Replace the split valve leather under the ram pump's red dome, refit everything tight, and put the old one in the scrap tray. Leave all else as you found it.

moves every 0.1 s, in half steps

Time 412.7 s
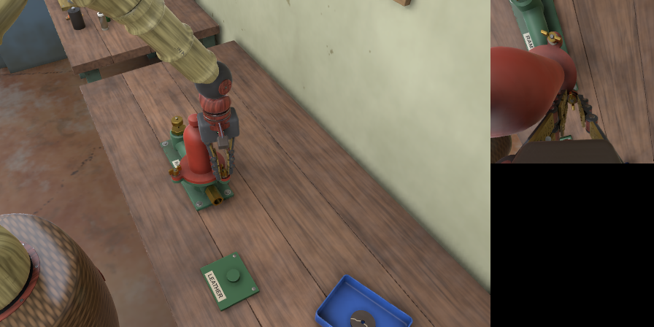C546 R478696436500600500597500524021e429545389

R500498500
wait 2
R500494498
R498484498
R500468498
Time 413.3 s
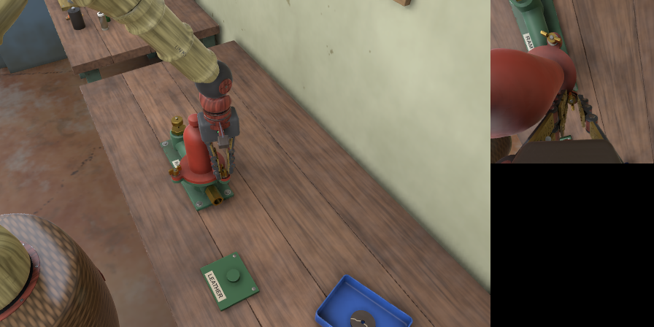C546 R478695436500600500597500524021e428545389

R505446495
R514428488500500500539
R529416480
R540412471
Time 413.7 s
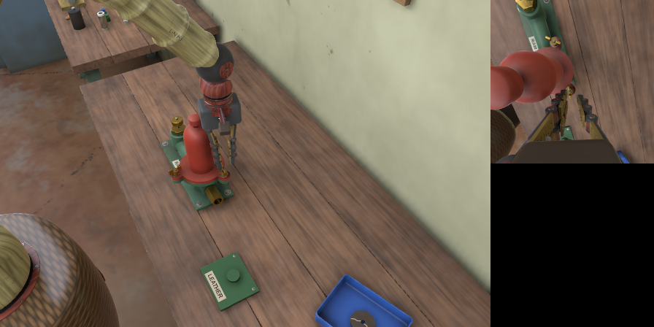C546 R480683434501600500597499524021e425538384

R547418470
R542432472
R533452479
R522470485
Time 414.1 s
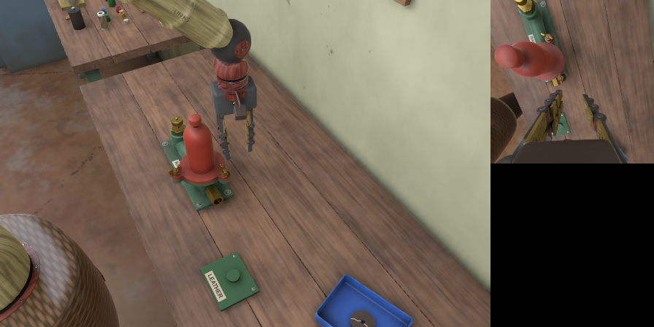C546 R489669429500600500597500524047e425533378

R511484492
hold
R498496498
hold
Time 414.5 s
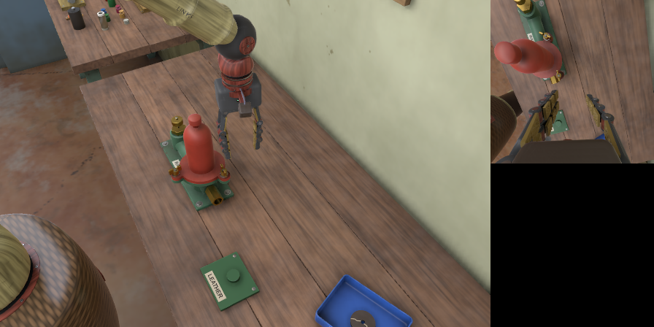C546 R491667428500600500597500524060e425533377

hold
hold
hold
hold
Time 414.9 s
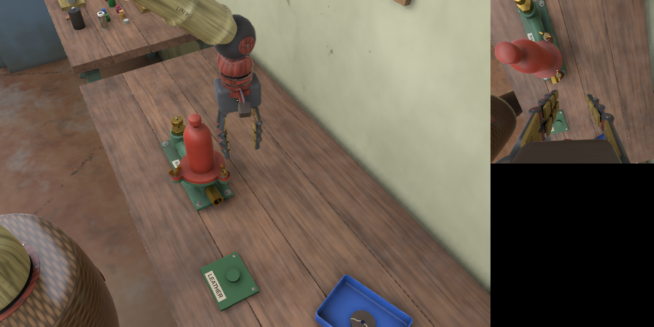C546 R491667428500600500597500524060e425533377

hold
hold
hold
hold
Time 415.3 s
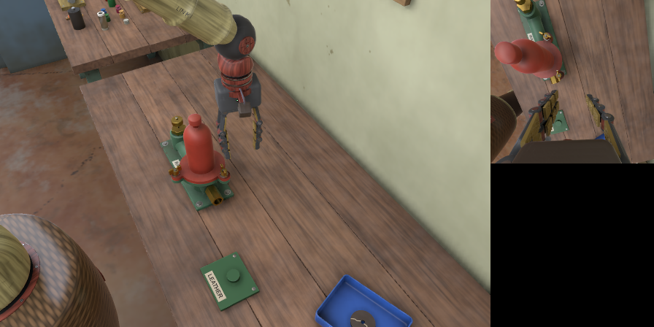C546 R491667428500600500597500524060e425533377

done
